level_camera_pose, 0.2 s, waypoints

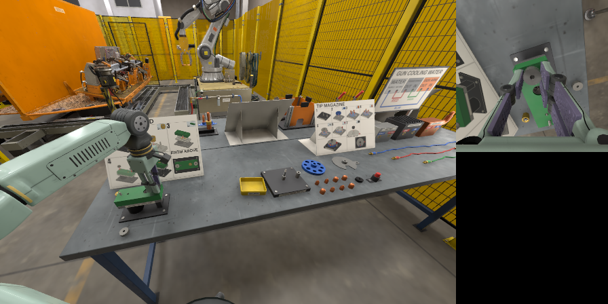R -267 416 388, 0 100 0, -10 0 -99, 25. Base. Camera 533, 0 57 82, 100 0 0
R433604347500600500490500401025 B500500500

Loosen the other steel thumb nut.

R433604347500600500543500410019
